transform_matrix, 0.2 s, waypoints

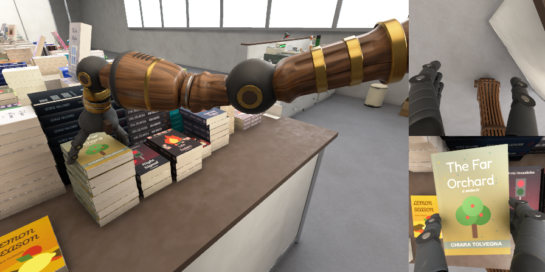R 786 -464 192, 27 -19 -95, -65 -76 -3, 124, tips 0 -78 143, 23 63 147, 0 63 147, -23 64 147. L 699 236 130, 0 0 -100, 0 -100 0, 126, tips 0 76 145, 23 -74 147, 0 -74 147, -23 -74 147. Camera 463 62 510, 4 -89 -46, -100 -4 -1
right matrix: 0.712 -0.650 0.266 0.786 -0.624 -0.759 -0.185 -0.464 0.322 -0.034 -0.946 0.192; gripper: 0.124; thumb: 0.000 -0.078 0.143; index: 0.023 0.063 0.147; middle: 0.000 0.063 0.147; ring: -0.023 0.064 0.147
left matrix: 1.000 0.000 -0.001 0.699 0.000 -1.000 0.001 0.236 -0.001 -0.001 -1.000 0.130; gripper: 0.126; thumb: 0.000 0.076 0.145; index: 0.023 -0.074 0.147; middle: 0.000 -0.074 0.147; ring: -0.023 -0.074 0.147

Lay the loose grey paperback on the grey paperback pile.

right matrix: 0.711 -0.649 0.269 0.786 -0.623 -0.760 -0.187 -0.463 0.326 -0.035 -0.945 0.189; gripper: 0.110; thumb: 0.000 -0.073 0.145; index: 0.023 0.060 0.147; middle: 0.000 0.060 0.147; ring: -0.023 0.060 0.147
left matrix: 1.000 0.000 -0.001 0.699 0.000 -1.000 0.000 0.236 -0.001 0.000 -1.000 0.131
